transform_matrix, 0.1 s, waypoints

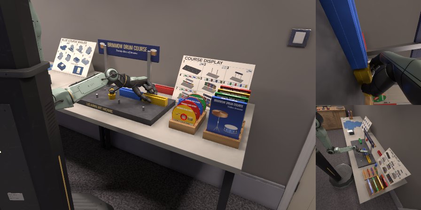R 398 -427 56, -16 -71 -69, 84 -46 28, 36, tips 19 28 149, 31 81 150, 8 86 149, -14 51 67. Base. Camera -652 -425 485, 91 -4 -41, -2 -100 4
matrix: 0.514 0.842 -0.163 0.398 0.533 -0.462 -0.709 -0.427 -0.672 0.277 -0.686 0.056; gripper: 0.036; thumb: 0.019 0.028 0.149; index: 0.031 0.081 0.150; middle: 0.008 0.086 0.149; ring: -0.014 0.051 0.067
base: 0.000 0.000 0.000

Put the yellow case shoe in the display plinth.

matrix: 0.514 0.842 -0.162 0.397 0.532 -0.461 -0.710 -0.427 -0.673 0.278 -0.686 0.067; gripper: 0.046; thumb: 0.019 0.021 0.149; index: 0.031 0.090 0.150; middle: 0.008 0.093 0.149; ring: -0.014 0.050 0.070
